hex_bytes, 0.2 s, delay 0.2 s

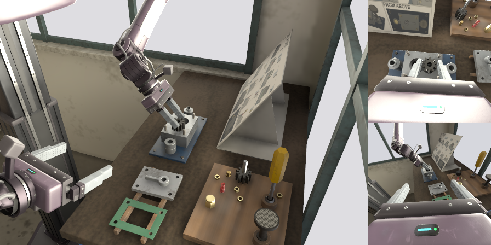R -195 404 423, 48 29 83, 86 3 -51, 110. L -21 563 772, 61 76 -22, -34 0 -94, 40. Base. Camera 1463, 0 60 80, 100 0 0

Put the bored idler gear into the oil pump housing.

8008008008008008000007DA7FE829800800800B03800800800
